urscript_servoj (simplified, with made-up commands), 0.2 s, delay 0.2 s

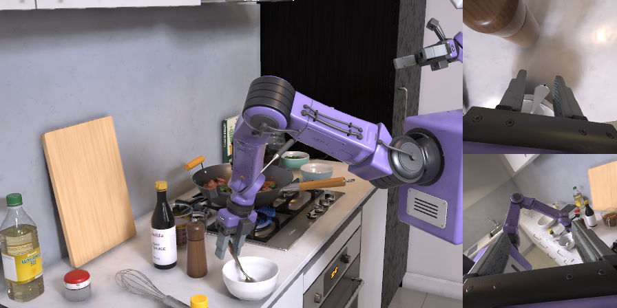R joints 155 73 54 121 25 -59 148, 364 -97 545, -5 99 -9, 95 2 -33, 94. L joints 154 56 -9 117 73 45 40, 438 443 73, 21 16 -96, 18 -98 -12, 42. Torso joints 840. Camera -727 1052 700, 85 -46 -27, -48 -88 -2
right: servoj([2.7001, 1.2718, 0.9434, 2.1093, 0.4333, -1.0285, 2.5862])
right: rq_move(0)
left: servoj([2.6936, 0.9723, -0.1555, 2.0488, 1.2739, 0.7918, 0.6938])
left: rq_move(141)
set_torso([0.840])

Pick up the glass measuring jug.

right: servoj([2.7012, 1.2742, 0.9430, 2.1103, 0.4322, -1.0295, 2.5876])
left: servoj([2.8393, 0.9261, -0.2005, 2.1146, 1.3340, 0.8451, 0.6679])
left: rq_move(109)
